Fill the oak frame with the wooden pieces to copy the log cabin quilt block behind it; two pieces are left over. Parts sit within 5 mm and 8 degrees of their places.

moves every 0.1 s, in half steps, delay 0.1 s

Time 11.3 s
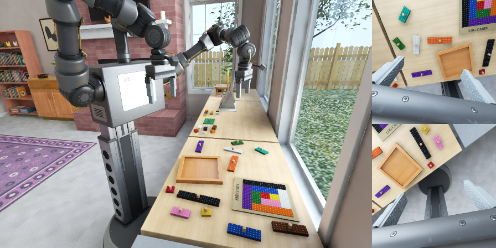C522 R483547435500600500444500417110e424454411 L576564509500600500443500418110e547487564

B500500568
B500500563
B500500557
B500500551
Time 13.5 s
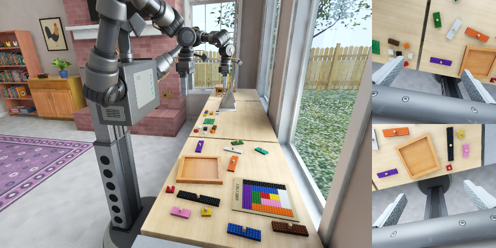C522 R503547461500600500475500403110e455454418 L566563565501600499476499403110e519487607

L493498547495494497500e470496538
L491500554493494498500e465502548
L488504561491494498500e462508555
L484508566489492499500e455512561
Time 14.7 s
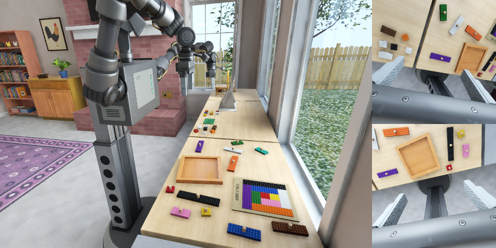C522 R503547461500600500475500403110e455454418 L549578598504593463487464408110e488510647

L462578505485508498500e464580538
L466584504493512496500e475570525
L466586494495516495500e484572516
L466588480495520495500e491576513
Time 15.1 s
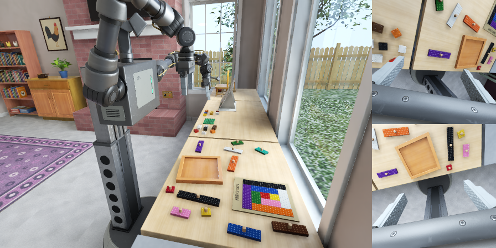C522 R503547461500600500475500403110e455454418 L541596598503589454477456413110e482527654

L468586463495522495500e502574508
L467586449495526495500e510578498
L467580434494532493500e525578492
L468574423494536493500e533570484
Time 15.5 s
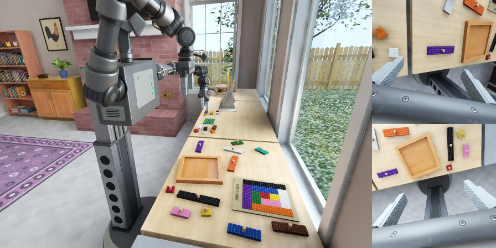C522 R503547461500600500475500403110e455454418 L534615587497587450458454422110e485545653

L472564414494538491500e541568475
L469558411495542489500e546560470
L467552409497546486500e555548464
L470542413499548486500e562540458
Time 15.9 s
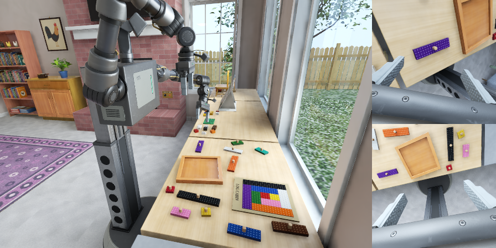C522 R503547461500600500475500403110e455454418 L527627568488585450432456442110e495558647

L471534417499548486500e565532453
L470530423500550484500e566520451
L473526433503550481500e567508448
L474520445503550481500e566500444
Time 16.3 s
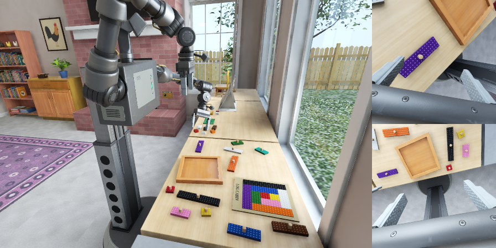C522 R503547461500600500475500403110e455454418 L521634551481588456410466472110e510563636

L477516456506550482500e563490447
L482514468508548482500e561482446
L486512477509546479500e557474447
L491510488509544479500e552466446
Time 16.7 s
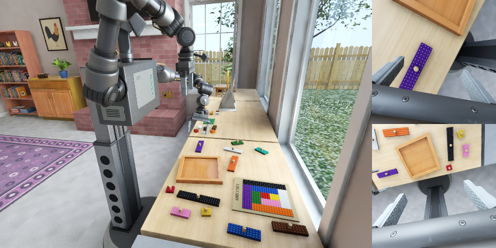C522 R503547461500600500475500403110e455454418 L517637543480593468402481506110e523560624

L495508497512542481500e549460449
L499504504512540483500e542460452
L505502511512538483500e535458458
L508502515515534484500e534456456
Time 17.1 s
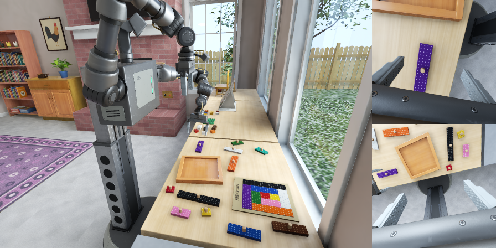C522 R503547461500600500475500403110e455454418 L517637544486597482407493535110e532551614

L511500518513530484500e527458458
L513498519513526486500e522460466
L513498519512522489500e517464471
L511496520510520489500e513466476
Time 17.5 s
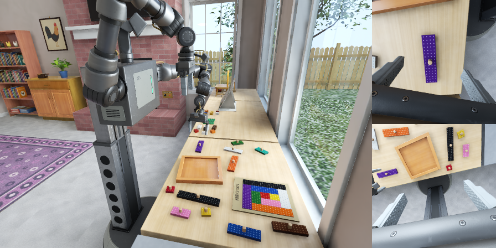C522 R503547461500600500475500403110e455454418 L520637548494600493415499553110e537543606

L511496518508516492500e512470481
L510496514509512494500e510478481
L509498510507510494500e508484484
L506500507e506490490
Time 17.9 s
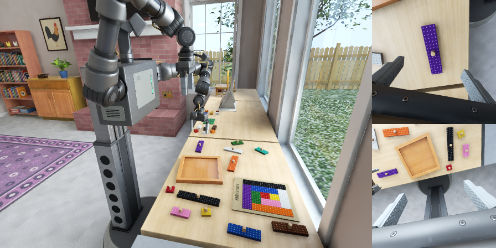C522 R503547461500600500475500403110e455454418 L522636551499600499421500562110e538538602

L503502503502502500500e503494495
L500502502500502500500
L498502500
hold
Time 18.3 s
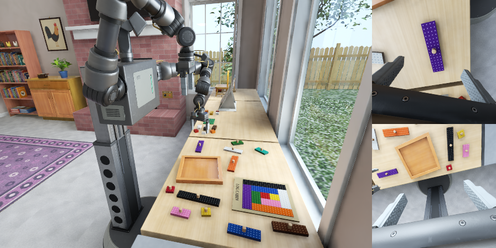C522 R503547461500600500475500403110e456454418 L522636552500600500422500563110e539537602

hold
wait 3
L500504500
hold
hold
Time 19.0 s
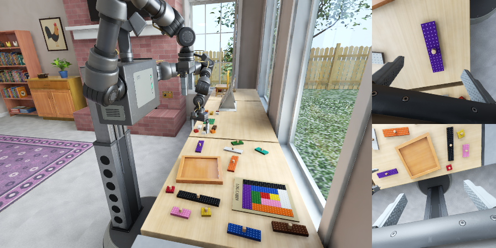C522 R503547461500600500475500403110e456454418 L522636551500600500422500563110e539537602

hold
R500502500500522500460e509514485 L500510500500500500460
R500502500500546500460 L500518500500500500460
R500502500500572500460e526522471 L500526498500500500460
R500502500500592500460 L500530498500500500460
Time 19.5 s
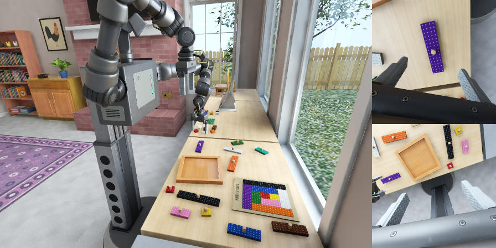C522 R503547461500600500452500412087e459457414 L522638551500600500422500563083e539540602

R500504498500600500460 L500538500502500500460
R500502500500602500463 L500540502502500500467
R499502502500604500500 L500540500
R500502500500602500500 L500538500
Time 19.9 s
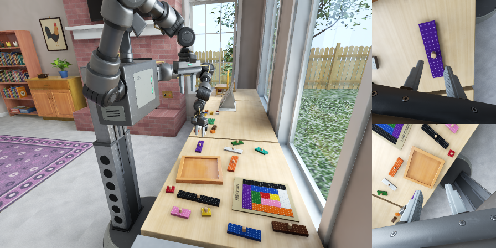C522 R503547461500600500405500469030e462460411 L522646551500600501422499563028e539546600

R500502498500602500500e503504495 L500536500
R500502500500602500500 L500532500
R498502500500604500500 L498526500
R500502500500604500500 L500520500
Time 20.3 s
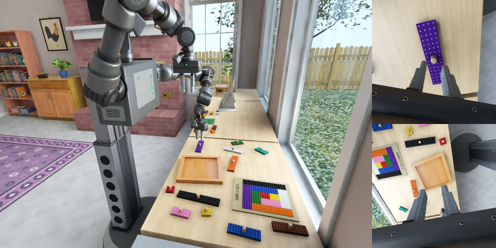C522 R503547461500600500410500544028e464461410 L522653551500600501422499563028e538552600

R500502500500602500500e505504497 L500516500
R500502500500602500500 L500514500
R498502500500602500500
R500502500500602500500e505506497
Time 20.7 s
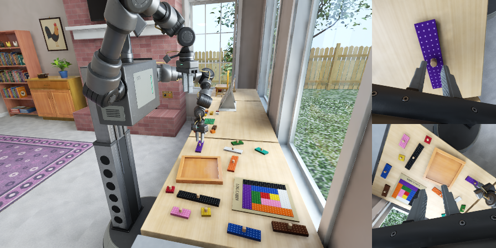C522 R503547461500600500467500594028e466463408 L522656551500600501422499563028e538554600

R500502500500604500500
R500504498500596500500
R500522494500568500500
R502544485500538500500
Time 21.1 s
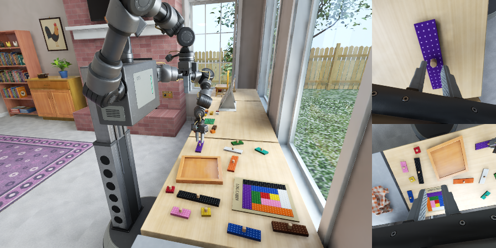C522 R503548461500600500538500592028e468465407 L522656551500600501422500563028e538554600

R504566476500530500500e527526483
R505582472500534500500
R505588470500536500500
R507588469500536500500
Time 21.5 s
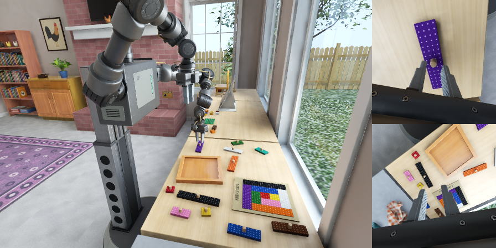C522 R504563456500600500561500579028e476473402 L522656551500600501422500563028e538553600

R507590469500538500500
R505592470500538500500e537554483
R505592470500538500500e535554483
R505592470500538500500e534560481
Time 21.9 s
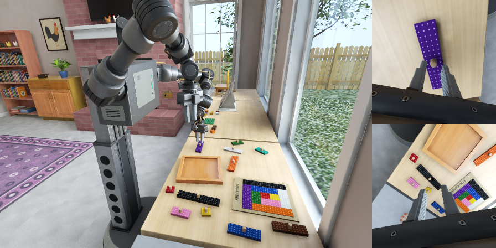C522 R505583449500600500581500559028e485486397 L522656551500600501422500563028e538554600

R505592470500538500500
R507592469500538498500
R506592467500538498500
R505592470500538500500
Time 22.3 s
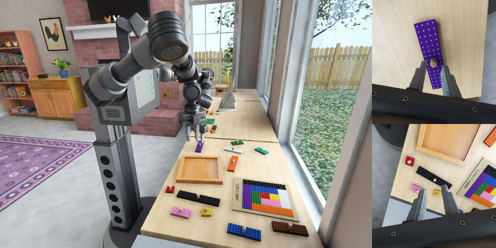C522 R507603442500600500594500533028e492502392 L522656551500600501422500563028e538554600

R505594470500538500500e521572484
R507596469500538500500e516574482
R507594469500536498500e506594467
R505596470500536498500e503596470
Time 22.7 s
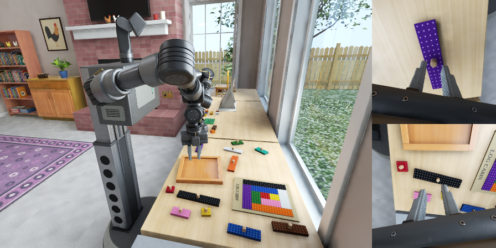C522 R508623436500600500600500504028e495520387 L522656551500600501422500563028e538554600

R504600468500538500500e494604468
R505598470500538500500e488602470
R503592472500534500500
R505578478500526498500
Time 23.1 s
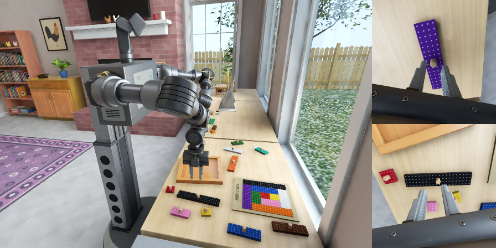C522 R509644429499600500597501476028e493541382 L522656551500600501422500563028e538553600

R500562485500518498500
R500544492500510498500
R501522498500504500500
hold
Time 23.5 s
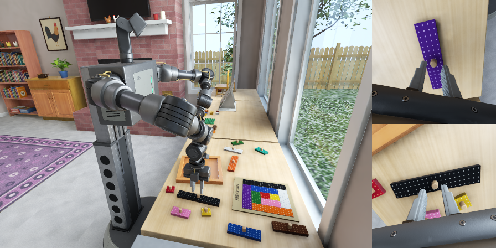C522 R509656426500600500594500465028e492549381 L522656551500600501422500563028e538554600

hold
hold
R503514503
R503526505
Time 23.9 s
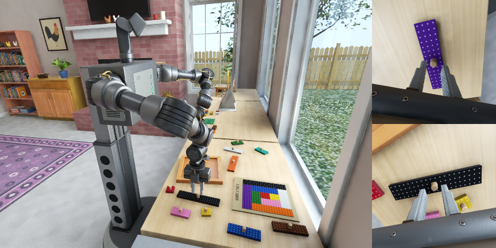C522 R510657426500600500594500465028e492550382 L522656551500600501422500563028e538554600

R503528503
R500524500
R500514500
hold
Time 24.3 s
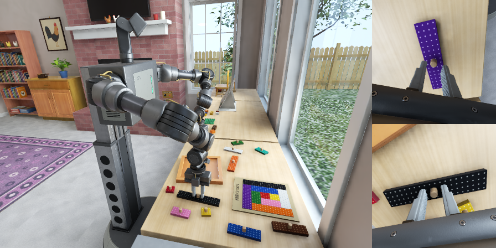C522 R510662427500600500594500465028e493554383 L522656551500600501422500563028e538554600

R500502500
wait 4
R498504500
hold
hold
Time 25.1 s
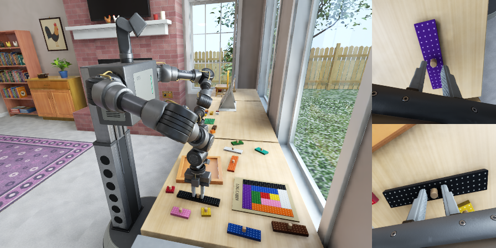C522 R510662427500600500594500465028e493554383 L522656551500600501422500563028e538554600

hold
R500502500500500500472
hold
hold
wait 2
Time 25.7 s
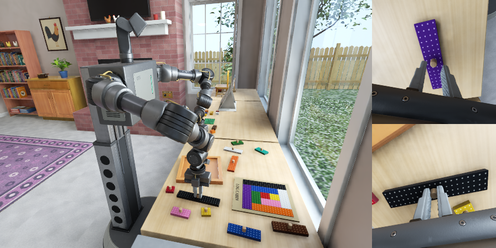C522 R510662427500600500594500465012e493554383 L522656551500600501422500563028e538554600

hold
R501492506
R502474516
R505462538500498500500e523468525
R508458564500494500500
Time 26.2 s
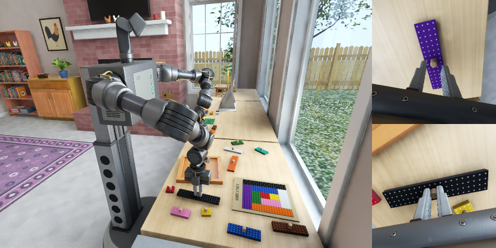C522 R510658429500600500594500465012e495550385 L522656551500600501422499563028e538554600

R509464584498492500500
R511472594498492500500
R512482598500492500500
R513488600502490500500e536496588
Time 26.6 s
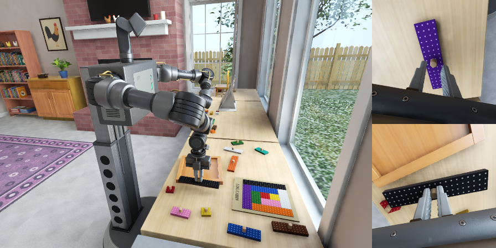C522 R513651448500600500595500470012e504548401 L522656552500600501422500563028e538554600

R511492600500490500500e533496593
R511494600500492500500e528502594
R511500602500492498500e522506596
R513502600501490498500e516506597 L500502500
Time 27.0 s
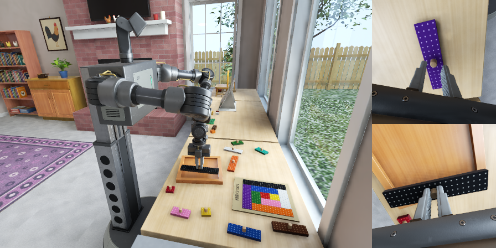C522 R516649470500600500597500477012e511548422 L522656551500600501422500563028e538554600

R513506600502490500500e510510597
R512510598500492500500e504512598
R510514590500492500500e500514589
R507518579502492500500e496520573
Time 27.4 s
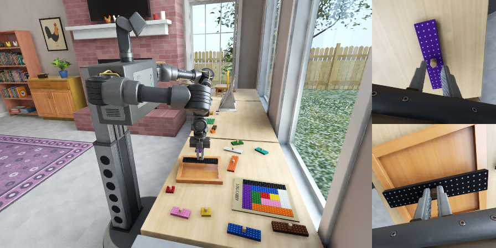C522 R518650492500600500599500484012e512551443 L522656551500600501422500563028e538554600

R506520556e492534551
R504522534500498498500e491530529
R502520516e494522518
hold
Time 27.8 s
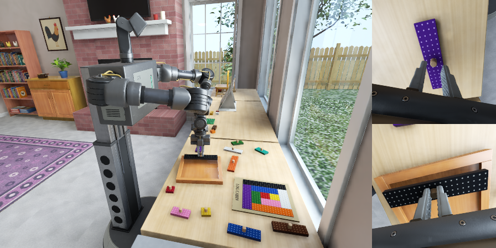C522 R520655503500600500599500487012e510557451 L522656551500600501422500563028e538554600

R500502502
hold
hold
L500504500
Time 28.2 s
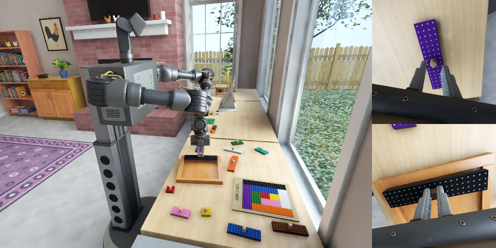C522 R520655503501600500599499487012e510557451 L522656551500600501422500563028e538554600

R500504500500498500500 L500508500498498500500
R500506500 L501512498
R500508500 L502514500
R500508500 L500514500
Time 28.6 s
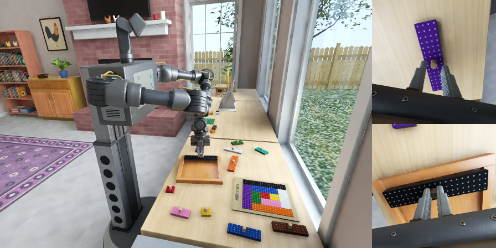C522 R520656503501600500599499488012e510558451 L522658551500600500422500562028e538555601

R500510500 L500514500e501502496
R498510500 L500512498
R499510502 L500512500
R500512502 L500514500
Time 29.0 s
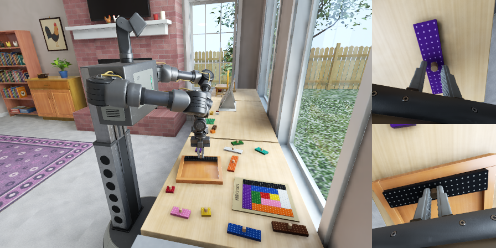C522 R520658503501600500599499488012e510559452 L522661551500600500422500562028e538556600

R500512500e498514499 L500514500
R500508500e498514499
hold
hold
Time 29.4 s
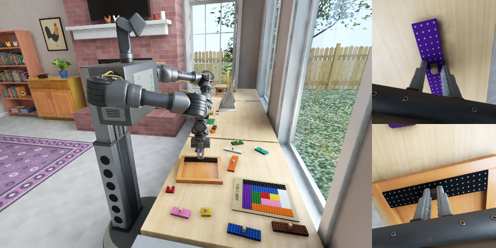C522 R520659503500600500599500488012e509561452 L522662551500600500422500562028e537557600

hold
R500502500500500498516 L500502500500500500472
hold
hold
hold
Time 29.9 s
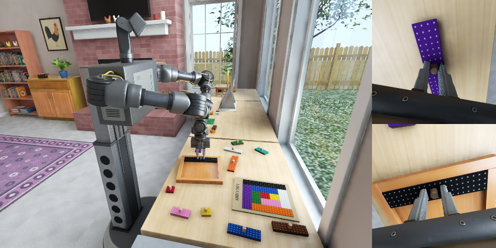C522 R520659503501600500599499488028e509561452 L522662551500600500422500562013e537557600

R500500498
R502482493 L499490496
R504462483 L496476491
R509452454500504500500 L490470476
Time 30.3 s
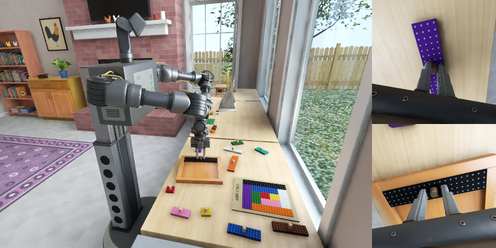C522 R520656503501600500599499488028e510558449 L522660551500600500421500562012e538556599

R517452428 L486468460500498500500
R523462410500504502500 L482470445
R524472399500506502500 L477474434500498500500
R524484397500506500500e496472408 L477480432502496500500e525488409
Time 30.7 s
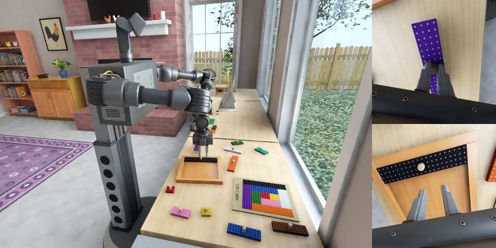C522 R524646486501600500599499485028e511551430 L519653541500600499421500561012e542553587

R526488399500506500500e490474412 L475484432e520490408
R526494397500506500500e485480415 L475490432500498500500e511498411
R524498397500506500500 L474492430498496500500e505496414
R524500397500506500500 L474494430
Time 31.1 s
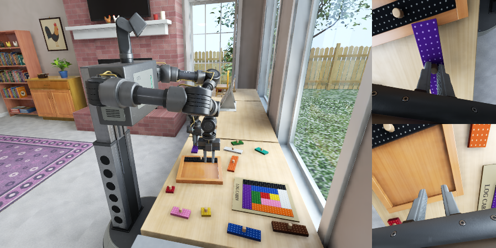C522 R529644463501600500598499480028e508546411 L513650526500600500419500559012e545552567

R526502399500506500500 L476496430500498500500
R526504397 L476498430500496500500
R525506395500504500500 L474500428
R525508395500506500500 L474502430500498500500
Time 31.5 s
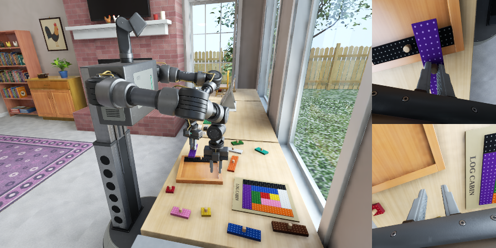C522 R535644441501600500597499477028e502545396 L508649511500600500418500557012e544553549

R524510399500506500500 L474504430500496498500
R526514399500506500500e478498460 L474506430
R524516399500506500500e484498469 L475508432500498500500
R526514399498506500500 L478510435498496500500
